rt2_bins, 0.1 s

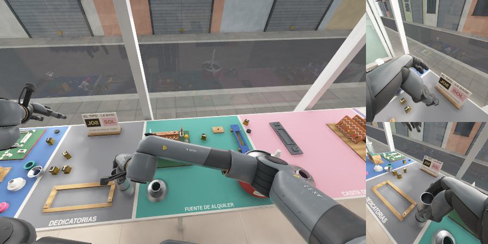R 341 282 184, -23 39 -89, 87 50 -1, 31, tips 16 22 123, 26 69 125, 6 69 125, -13 41 59. L 502 581 327, 56 -16 -81, -27 -96 0, 80, tips 17 2 124, 28 -95 125, 6 -95 124, -13 -40 67. Base. Camera 130 10 729, 69 8 -72, 11 -99 0

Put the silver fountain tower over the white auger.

0 133 125 145 128 126 121 214 129 130 127 128 126 127 128 127 127 128 128 128 128 128 128 128 128 128 42 128 128 128 128 128 128 128 128 128 128 128 128 128 128 128
